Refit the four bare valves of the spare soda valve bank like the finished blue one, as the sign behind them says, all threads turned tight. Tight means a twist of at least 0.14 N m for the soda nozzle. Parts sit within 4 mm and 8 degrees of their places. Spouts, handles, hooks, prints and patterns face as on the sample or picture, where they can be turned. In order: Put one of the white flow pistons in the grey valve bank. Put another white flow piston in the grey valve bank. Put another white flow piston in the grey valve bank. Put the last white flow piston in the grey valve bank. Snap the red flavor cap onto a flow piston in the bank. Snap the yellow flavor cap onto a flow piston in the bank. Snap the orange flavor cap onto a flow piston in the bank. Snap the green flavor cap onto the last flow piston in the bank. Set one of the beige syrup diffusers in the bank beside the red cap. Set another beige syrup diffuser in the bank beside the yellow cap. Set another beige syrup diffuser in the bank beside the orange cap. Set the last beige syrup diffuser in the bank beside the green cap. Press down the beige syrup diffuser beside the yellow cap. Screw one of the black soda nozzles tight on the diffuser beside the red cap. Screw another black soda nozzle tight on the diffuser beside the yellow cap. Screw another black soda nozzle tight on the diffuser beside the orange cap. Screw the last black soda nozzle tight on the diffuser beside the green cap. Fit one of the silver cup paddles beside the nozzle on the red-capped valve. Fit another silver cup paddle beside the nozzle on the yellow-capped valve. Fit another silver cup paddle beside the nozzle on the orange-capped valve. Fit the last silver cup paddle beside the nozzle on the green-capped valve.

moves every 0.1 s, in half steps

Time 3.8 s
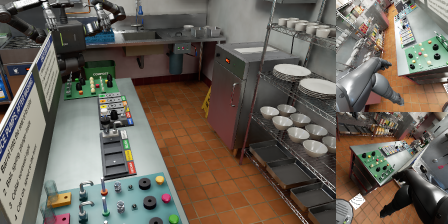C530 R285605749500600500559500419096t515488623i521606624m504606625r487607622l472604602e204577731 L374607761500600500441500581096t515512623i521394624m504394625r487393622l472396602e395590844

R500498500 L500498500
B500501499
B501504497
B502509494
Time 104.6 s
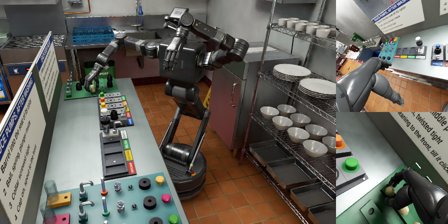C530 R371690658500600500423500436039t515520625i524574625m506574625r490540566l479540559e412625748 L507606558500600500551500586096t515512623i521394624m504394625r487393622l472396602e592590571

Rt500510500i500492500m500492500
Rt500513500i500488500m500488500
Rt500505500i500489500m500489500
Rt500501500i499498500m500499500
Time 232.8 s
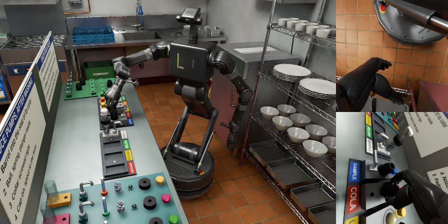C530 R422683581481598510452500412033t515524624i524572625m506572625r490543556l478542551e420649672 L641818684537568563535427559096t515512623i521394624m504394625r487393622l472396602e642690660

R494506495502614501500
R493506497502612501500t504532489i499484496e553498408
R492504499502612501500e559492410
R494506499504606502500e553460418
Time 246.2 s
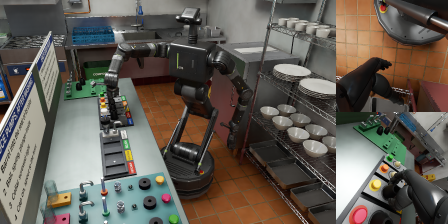C530 R415683599500600500476500597033t505523623i526569625m508574625r490543556l478542551e432618648 L641818684537568563535427559096t515512623i521394624m504394625r487393622l472396602e642690660

Rt499499500i500502500m500501500
Rt500499500i499502500m500502500
Rt500498500i499502500m500503500
Rt504494500i499505500m499504500r500498504l500499503
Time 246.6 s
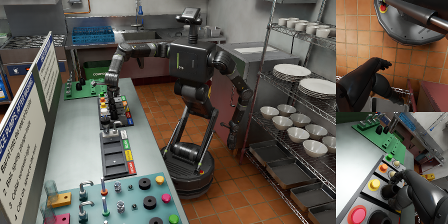C530 R416683599500600500477500597039t504521623i526573625m508576626r490543556l478542551e432618648 L641818684537568563535427559096t515512623i521394624m504394625r487393622l472396602e642690660

Rt507495501i498505500m499501500r500499503
Rt508497501m499499500r500498506l501498506
Rt506500501i499500500m499499500r500500504l500499504
R498490499r500500504l500500503e503486497
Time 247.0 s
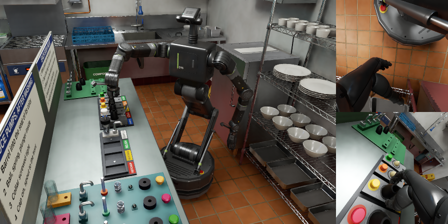C530 R416683599500600500477500597046t513516624i524578625m507577626r490541562l478540556e432618648 L641818684537568563535427559096t515512623i521394624m504394625r487393622l472396602e642690660

R498472499t502501500r500500502l500500502e504472500
R494454504500494500500t501497500i500503500m500503500r500500502e502460510
R485444518500484500500t501497500l501500501
R468446541500476500500r500499501l501500501
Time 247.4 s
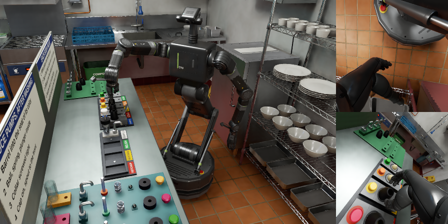C530 R415675600500600500472500596049t514515624i524579625m507579626r490541564l478540558e432611651 L641818684537568563535427559096t515512623i521394624m504394625r487393622l472396602e642691660

R446458565500470500500r500499501
R432476581501466498500r500499501
R429486588501464498500e455474603
R429490588500464500500r500500501e463478606
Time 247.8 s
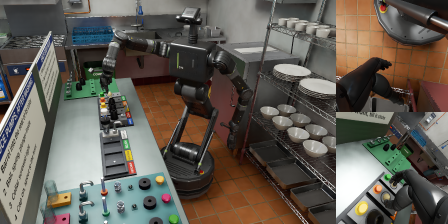C530 R404669614500600500453500588051t515514624i524580625m507580626r490540565l479539559e422604670 L641818684537568563535427559096t515512623i521394624m504394625r487393622l472396602e642690660

R431494589502464501500
R432498587502464501500
R430500587500464500500
R430502587500464500500
